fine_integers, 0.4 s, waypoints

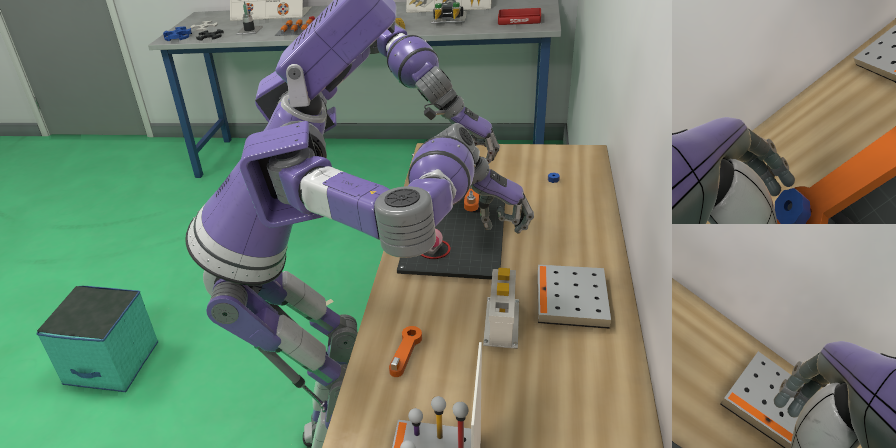R 489 -180 171, 0 0 -100, 97 -23 0, 45, tips 15 17 125, 24 77 125, 6 77 126, -10 40 66. L 489 141 156, -1 3 -100, -96 29 2, 40, tips 15 -19 124, 24 -73 125, 6 -74 126, -10 -40 66. Base. Camera 216 -1323 970, -6 83 -55, 99 -1 -12
48897,-17953,17113,24649,19465,-66,4534,1527,1673,12458,2411,7708,12550,610,7705,12553,-1029,4047,6568,48893,14143,15588,-18694,25138,432,3957,1536,-1914,12391,2371,-7347,12523,601,-7394,12560,-994,-4035,6586,0,0,0

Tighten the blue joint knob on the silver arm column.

48907,-17983,17100,24652,19466,-61,4521,1528,1655,12458,2410,7721,12550,588,7643,12547,-1031,4046,6578,48920,13998,15461,-27403,15045,241,3994,1523,-1925,12391,2395,-7375,12524,552,-7434,12515,-993,-4022,6544,-16,-22,-2
